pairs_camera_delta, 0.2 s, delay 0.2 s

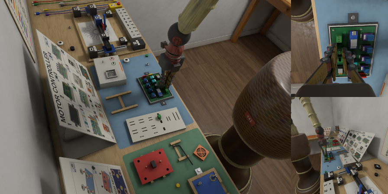R 87 -62 937, -12 58 81, -91 27 -32, 11. Base. Camera 755, 10 -58 -81

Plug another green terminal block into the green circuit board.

position x=+3 y=+9 z=+10 rotation rx=-0.1 ry=+0.3 rz=-0.3 grip=-4
